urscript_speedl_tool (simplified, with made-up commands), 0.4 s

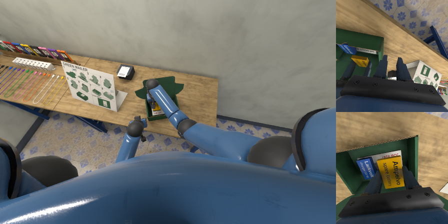R -88 776 439, 0 100 0, -98 0 -18, 55. L -181 750 303, -11 83 54, -98 0 -19, 27. Base. Camera 879, 0 90 44, 100 0 0

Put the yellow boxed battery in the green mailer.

right: speedl(in_tool([-0.005, 0.002, 0.035, 0.00, 0.00, 0.00]), a=5)
right: rq_move(118)
left: speedl(in_tool([0.000, 0.000, 0.000, 0.00, 0.00, 0.00]), a=5)
left: rq_move(182)
set_base([0.000, 0.000, 0.000])
